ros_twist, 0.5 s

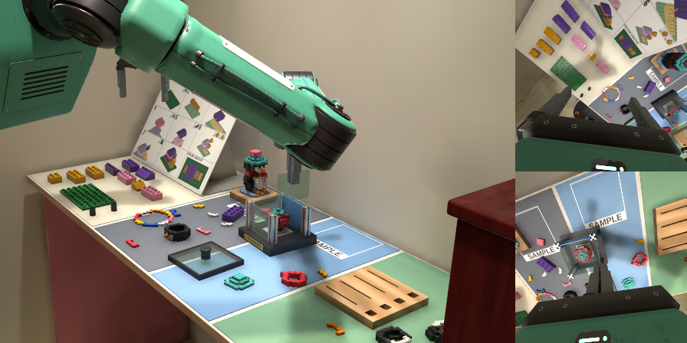R 628 -245 178, 0 0 -100, -43 -90 0, 2. L 659 241 291, 0 0 -100, 29 -96 0, 110. Base. Camera -616 -992 709, 78 53 -34, 57 -82 2

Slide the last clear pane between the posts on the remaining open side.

right_twist: {linear: {x: 0.010, y: 0.015, z: -0.031}, angular: {x: 0.00, y: -0.01, z: 0.10}}
right_gripper: {position: 0.000}
left_twist: {linear: {x: 0.000, y: 0.001, z: 0.000}, angular: {x: 0.00, y: 0.00, z: 0.00}}
left_gripper: {position: 0.110}
cmd_vel: {linear: {x: 0.000, y: 0.000}, angular: {z: 0.000}}
